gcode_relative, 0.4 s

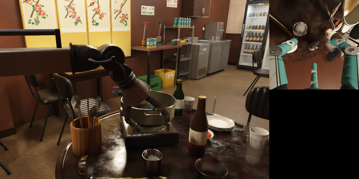R 418 822 219, 22 50 -84, 35 76 54, 100, tips 0 -58 147, 50 29 147, -50 29 147. Camera 821 360 513, -69 66 -31, 69 73 0

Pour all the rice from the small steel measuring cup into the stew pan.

G91 G1 X1.0 Y-0.1 Z-39.8 A0.0 B0.0 C0.0 S100.2
